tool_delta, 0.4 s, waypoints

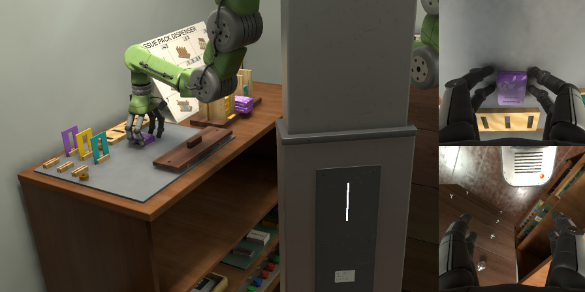R 369 523 1437, 0 100 0, -100 0 -3, 126, tips 18 -74 147, 18 74 147, -18 74 147, -18 -74 147. L -274 644 1539, -4 100 2, -57 0 -82, 59, tips 18 38 147, 18 -38 147, -18 -38 147, -18 38 147. Base. Camera 672, -3 41 91, 100 7 0

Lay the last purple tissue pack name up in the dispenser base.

R500500500 L500500503500500500497t500497500i500503500m500503500r500497500 B500500500
